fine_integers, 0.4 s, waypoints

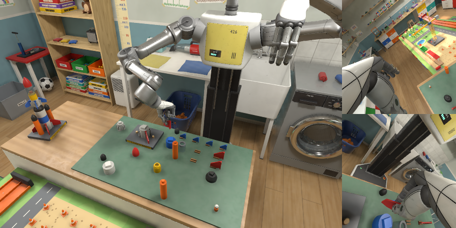R 536 -170 137, 8 18 -98, -91 41 0, 0, tips 17 42 134, 18 57 136, 7 49 68, -11 47 60. L 631 238 595, 0 0 -100, -100 0 0, 104, tips 9 10 133, 25 -112 135, 7 -113 135, -11 -113 131. Base. Camera 1328 197 830, -74 -32 -59, -39 92 -1
53648,-17003,13729,-16082,24957,1632,0,1706,4154,13413,1776,5661,13570,705,4899,6750,-1100,4679,6020,63147,23789,59500,22185,-22206,-12,10370,876,999,13307,2488,-11245,13485,650,-11257,13531,-1133,-11325,13128,0,0,0

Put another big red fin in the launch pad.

52058,-31434,14212,-12314,26991,1245,39,1788,5389,12988,1965,4503,13134,705,4867,6807,-1099,4687,6023,63124,23665,59555,22200,-22215,-11,10370,876,999,13307,2488,-11245,13485,650,-11257,13531,-1133,-11325,13128,12,1,0
